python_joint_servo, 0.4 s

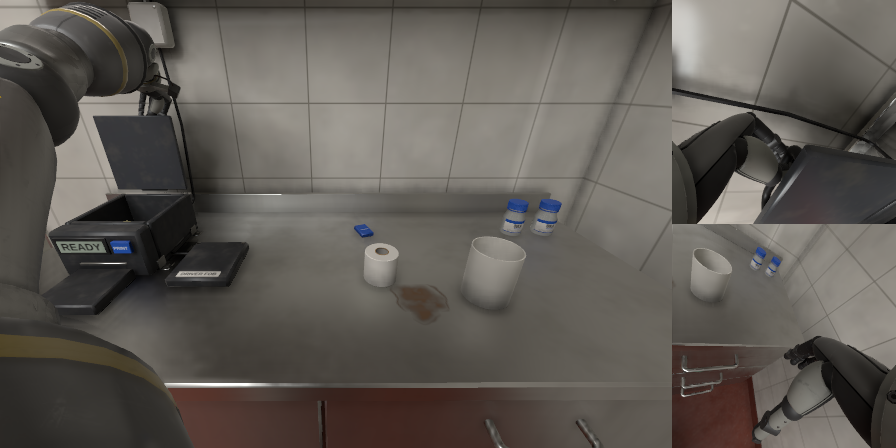R joints 126 41 -64 124 -105 106 -105, 602 -101 165, -7 0 -100, 100 0 -7, 81, tips 13 -10 103, 18 89 104, 3 90 105, -11 90 102, -24 88 86. L joints 12 118 1 31 101 -55 -8, 495 863 255, -23 38 -89, -70 -71 -12, 3, tips 13 -27 105, 18 -39 105, 3 -45 103, -10 -46 101, -23 -42 92. Torso joints 125. Camera 302 64 343, 63 63 -45, 71 -71 0
right.servo_j([2.200, 0.715, -1.114, 2.158, -1.841, 1.858, -1.827])
right.gripper.move(0.081)
right.move_thumb(0.013, -0.010, 0.103)
right.move_index(0.018, 0.089, 0.104)
right.move_middle(0.003, 0.090, 0.105)
right.move_ring(-0.011, 0.090, 0.102)
right.move_little(-0.024, 0.088, 0.086)
left.servo_j([0.207, 2.053, 0.019, 0.541, 1.763, -0.966, -0.133])
left.gripper.move(0.003)
left.move_thumb(0.013, -0.027, 0.105)
left.move_index(0.018, -0.039, 0.105)
left.move_middle(0.003, -0.045, 0.103)
left.move_ring(-0.010, -0.046, 0.101)
left.move_little(-0.023, -0.042, 0.092)
torso.move(0.125)

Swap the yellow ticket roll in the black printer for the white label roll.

right.servo_j([2.203, 0.715, -1.113, 2.158, -1.840, 1.859, -1.827])
left.servo_j([0.134, 2.059, 0.064, 0.480, 1.796, -0.940, -0.163])
left.gripper.move(0.000)
left.move_thumb(0.012, -0.027, 0.105)
left.move_index(0.017, -0.040, 0.105)
left.move_middle(0.003, -0.047, 0.103)
left.move_ring(-0.010, -0.048, 0.101)
left.move_little(-0.023, -0.044, 0.092)
